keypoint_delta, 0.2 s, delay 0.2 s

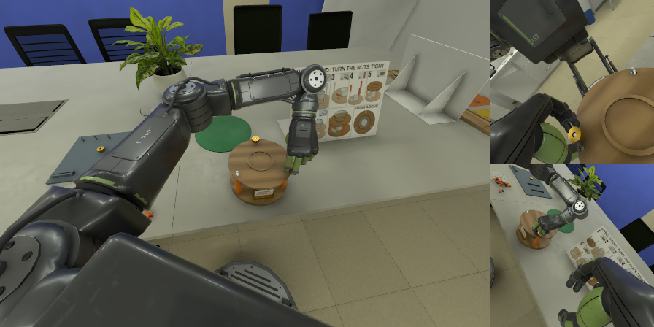R 437 166 191, 1 100 -3, -63 3 77, 36, tips 15 21 125, 23 72 125, 6 73 125, -10 40 66, -22 39 60. L 131 379 309, 2 100 -1, 13 1 99, 19, tips 16 -30 124, 24 -64 125, 6 -64 125, -10 -43 55, -22 -42 51. Base. Head 20 50. Camera 511, 0 77 64, 100 0 0

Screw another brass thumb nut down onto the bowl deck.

R500500500503500497498500503t500500500i500500500m500500500r500500499l500500500 L503499499504500482491500516t498487496i499504499m500507497r500500500l500500500 B500500500
